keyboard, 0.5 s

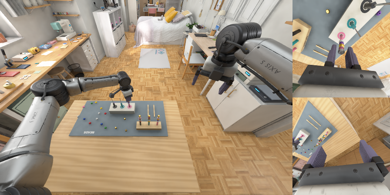R 256 270 309, 0 100 0, 85 0 -53, 94. L -136 539 471, 0 100 0, -46 0 89, 28. Base. Camera 701, 0 75 66, 100 0 0

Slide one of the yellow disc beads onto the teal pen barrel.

L> a45 r38 w3 e3
